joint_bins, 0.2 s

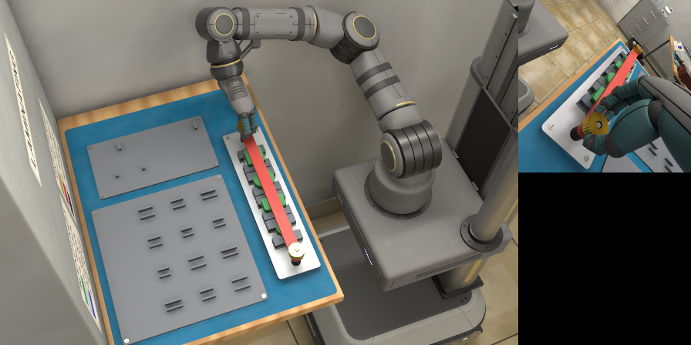R joints 90 71 110 86 -33 105 -76, 366 -154 884, 0 0 -100, -3 100 0, 26, tips 13 20 104, 20 58 105, 5 58 105. Torso joints 337. Base. Camera 614 655 1980, -18 -52 -83, -94 33 0

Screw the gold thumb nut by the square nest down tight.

166 116 130 161 132 77 179 28 129 138 125 127 124 127 129 123 126 128 128 128 128
